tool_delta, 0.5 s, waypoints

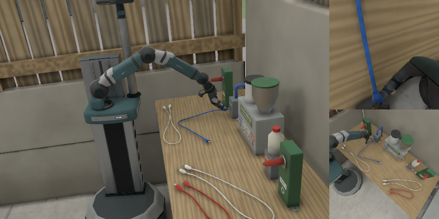R 270 901 1876, 67 57 -48, -5 67 74, 2, tips 15 36 124, 16 60 125, 7 45 63. Base. Camera 1780, -5 42 91, 99 11 0

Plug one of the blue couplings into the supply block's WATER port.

R495500504500500500498t505531485i506470485m500500500 B500500500
